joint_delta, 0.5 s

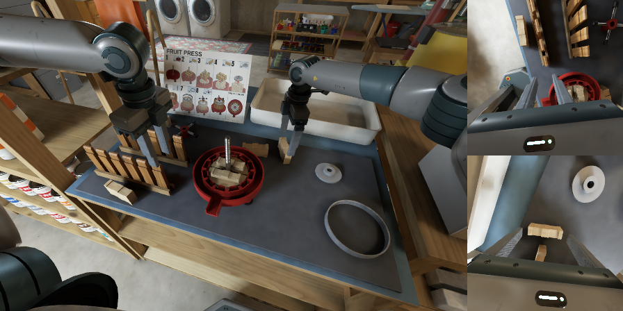R joints 95 8 -105 64 -79 80 -53, 719 -9 90, 0 0 -100, -95 -32 0, 120. L joints 126 61 -115 135 105 -86 -26, 422 313 208, 2 5 -100, 99 -10 1, 40. Torso joints 657. Base. Head 17 46. Camera 133 25 583, 66 20 -72, 29 -96 0

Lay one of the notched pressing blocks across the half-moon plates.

R500501500500500499499500 L514739470496427409268506 B500500500
